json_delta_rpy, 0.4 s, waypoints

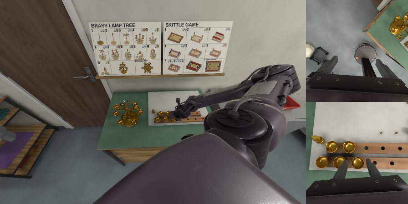R 341 -436 80, 36 -21 -91, -51 -86 0, 52. L 416 231 503, 0 0 -100, 0 -100 0, 110. Base. Head -39 50. Camera 114 -50 753, 50 -40 -77, -62 -78 0

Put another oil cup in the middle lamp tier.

{"right": {"position": {"x": -1.2, "y": -0.4, "z": -32.7}}, "left": {"rotation": {"roll": 0.0, "pitch": -0.1, "yaw": 0.0}}}
